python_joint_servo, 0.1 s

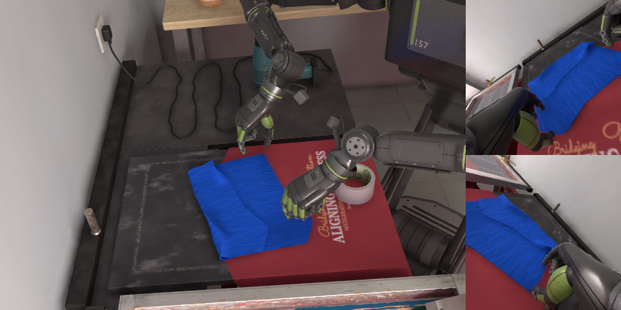R joints 68 69 -88 128 33 -76 93, 428 -290 54, 3 3 -100, 92 -39 1, 29, tips 15 17 124, 15 77 125, 6 43 74, -10 40 66, -21 39 59. L joints 80 17 -96 88 -127 50 -130, 529 -61 55, 0 -5 -100, -82 57 -3, 29, tips 15 -16 124, 15 -78 126, 6 -43 74, -10 -40 66, -22 -39 60. Torso joints 396. Camera 1164 428 946, -50 -55 -66, -68 72 -8
right.servo_j([1.179, 1.211, -1.543, 2.241, 0.573, -1.329, 1.620])
right.gripper.move(0.029)
right.move_thumb(0.015, 0.017, 0.124)
right.move_index(0.015, 0.077, 0.125)
right.move_middle(0.006, 0.043, 0.074)
right.move_ring(-0.010, 0.040, 0.066)
right.move_little(-0.021, 0.039, 0.059)
left.servo_j([1.391, 0.293, -1.675, 1.533, -2.215, 0.881, -2.264])
left.gripper.move(0.029)
left.move_thumb(0.015, -0.016, 0.124)
left.move_index(0.015, -0.078, 0.126)
left.move_middle(0.006, -0.043, 0.074)
left.move_ring(-0.010, -0.040, 0.066)
left.move_little(-0.022, -0.039, 0.060)
torso.move(0.396)

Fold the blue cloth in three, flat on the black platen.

right.servo_j([1.168, 1.210, -1.548, 2.263, 0.551, -1.340, 1.638])
right.move_thumb(0.015, 0.016, 0.124)
right.move_ring(-0.010, 0.040, 0.065)
left.servo_j([1.387, 0.305, -1.677, 1.555, -2.214, 0.878, -2.263])
left.move_index(0.015, -0.077, 0.125)
left.move_little(-0.021, -0.039, 0.059)
